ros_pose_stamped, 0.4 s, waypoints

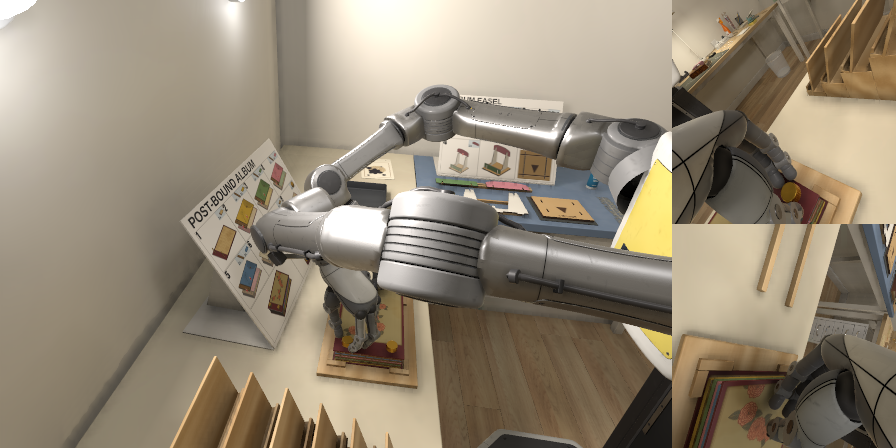R 537 -123 865, -28 72 -64, -69 -61 -39, 8, tips 17 38 135, 26 62 135, 7 63 135, -11 44 71. L 573 34 863, 1 1 -100, 85 -52 0, 23, tips 15 -31 134, 25 -70 135, 7 -70 135, -11 -44 71. Base. Camera 535 551 1411, 11 -85 -52, -99 -15 4
right_pose: {position: {x: 0.5374, y: -0.1228, z: 0.8652}, orientation: {x: -0.855, y: 0.299, z: 0.276, w: 0.323}}
right_gripper: {position: 0.0079}
right_thumb: {thumb_x: 0.0165, thumb_y: 0.0384, thumb_z: 0.1346}
right_index: {index_x: 0.0256, index_y: 0.0624, index_z: 0.1354}
right_middle: {middle_x: 0.0066, middle_y: 0.0625, middle_z: 0.1351}
right_ring: {ring_x: -0.0106, ring_y: 0.0436, ring_z: 0.0713}
left_pose: {position: {x: 0.5731, y: 0.0337, z: 0.8633}, orientation: {x: -0.872, y: -0.489, z: -0.005, w: 0.002}}
left_gripper: {position: 0.0227}
left_thumb: {thumb_x: 0.0154, thumb_y: -0.0312, thumb_z: 0.1340}
left_index: {index_x: 0.0254, index_y: -0.0698, index_z: 0.1352}
left_middle: {middle_x: 0.0072, middle_y: -0.0703, middle_z: 0.1353}
left_ring: {ring_x: -0.0106, ring_y: -0.0437, ring_z: 0.0712}
base: {forward: 0.0000, left: 0.0000, turn_left: 0.000}

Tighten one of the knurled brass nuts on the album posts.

right_pose: {position: {x: 0.5372, y: -0.1228, z: 0.8619}, orientation: {x: -0.855, y: 0.299, z: 0.276, w: 0.322}}
right_gripper: {position: 0.0130}
right_thumb: {thumb_x: 0.0164, thumb_y: 0.0385, thumb_z: 0.1345}
right_index: {index_x: 0.0285, index_y: 0.0728, index_z: 0.1380}
right_middle: {middle_x: 0.0066, middle_y: 0.0624, middle_z: 0.1358}
right_ring: {ring_x: -0.0106, ring_y: 0.0438, ring_z: 0.0719}
left_pose: {position: {x: 0.5741, y: 0.0351, z: 0.8619}, orientation: {x: -0.646, y: -0.763, z: -0.003, w: -0.001}}
left_gripper: {position: 0.0109}
left_thumb: {thumb_x: 0.0164, thumb_y: -0.0352, thumb_z: 0.1340}
left_index: {index_x: 0.0254, index_y: -0.0623, index_z: 0.1353}
left_middle: {middle_x: 0.0072, middle_y: -0.0623, middle_z: 0.1353}
left_ring: {ring_x: -0.0106, ring_y: -0.0437, ring_z: 0.0713}
base: {forward: 0.0000, left: -0.0001, turn_left: 0.000}
